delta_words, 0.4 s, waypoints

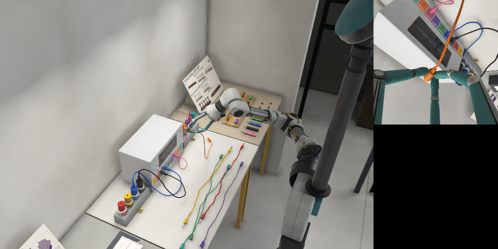R 15 1145 1414, -70 71 3, -4 0 -100, 6, tips 0 -21 197, 2 1 200, -5 0 201. Base. Camera 2341, 0 62 79, 100 0 0

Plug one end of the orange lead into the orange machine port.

R right 19 down 84 near 1 tipnear 1 cw 8 tipright 5 open 25t500517495i472485485m531484483
